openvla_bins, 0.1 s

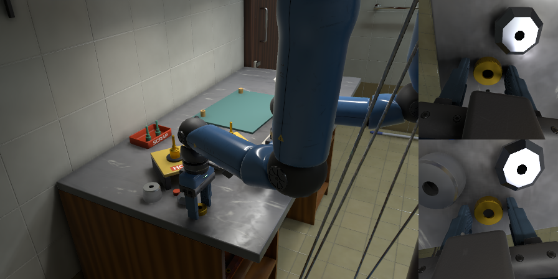R 217 107 1064, 5 89 45, 53 -41 74, 52. L -26 183 940, 5 89 45, 53 -41 75, 53. Base. Camera 601, -5 -89 -45

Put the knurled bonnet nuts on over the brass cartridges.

128 128 128 128 128 128 33 128 128 128 128 128 128 34 128 128 128
